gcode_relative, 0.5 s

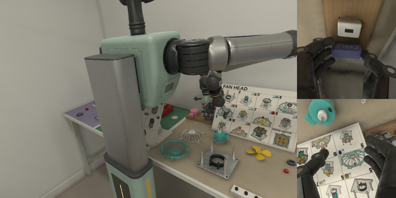R 434 -180 155, 38 4 -92, 22 97 13, 71, tips 0 -45 145, 23 43 146, 0 44 147, -23 43 146. L 580 -67 53, -1 -16 -99, 100 3 -2, 54, tips 0 36 145, 23 -31 146, 0 -36 147, -23 -30 146. Base. Camera -481 -543 655, 66 65 -37, 66 -74 -12

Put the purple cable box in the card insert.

T1 G91 G1 X0.1 Y-0.3 Z-0.1 A0.0 B0.0 C0.0 S70.9
T2 G91 G1 X0.4 Y-0.9 Z-1.3 A0.0 B0.0 C0.0 S39.4
T2 M100 (thumb) 0.0 2.8 0.6
T2 M100 (middle) 0.0 -4.8 0.8
